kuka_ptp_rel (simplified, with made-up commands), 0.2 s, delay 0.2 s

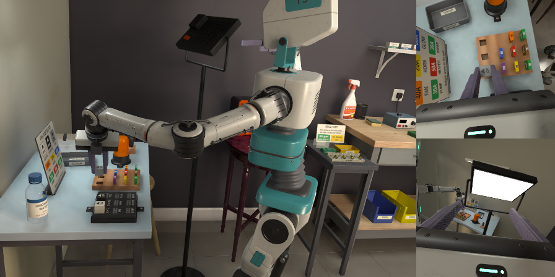R joints -2 63 73 114 -43 85 -19, 294 -346 505, 58 81 -7, 81 -58 8, 128. L joints 62 60 -55 68 -85 78 -56, 567 413 74, 25 -36 -90, -84 -55 -1, 27. Torso joints 395. Base. Camera -163 1311 597, 34 -89 -32, -92 -39 10

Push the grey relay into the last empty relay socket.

R: PTP_REL {A1 -0.02, A2 -0.03, A3 -0.07, A4 -0.12, A5 -0.02, A6 0.04, A7 -0.12}
L: PTP_REL {A1 -3.44, A2 6.02, A3 1.19, A4 2.29, A5 3.67, A6 -0.53, A7 -3.43}
L: GRIP(0.1)
